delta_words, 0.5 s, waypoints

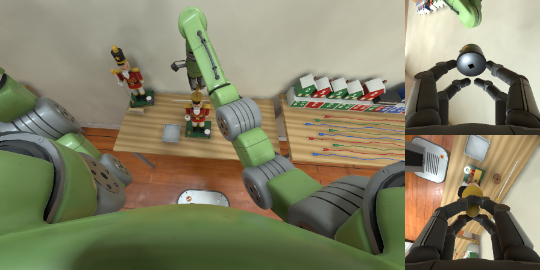R -26 514 479, 0 100 0, -31 0 95, 0, tips 19 -3 145, 18 4 146, -18 3 145, -18 -3 146. L -200 61 354, 67 30 68, -74 20 64, 52, tips 18 31 147, 18 -36 147, -18 -11 142, -18 11 142. Base. Camera 939, 0 90 43, 100 0 0

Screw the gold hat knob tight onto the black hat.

R up 1 ccw 67t499515492i500477487m500478487r500524486 L right 0 close 15t500487497i503520496m500501500r500500500 B500500500
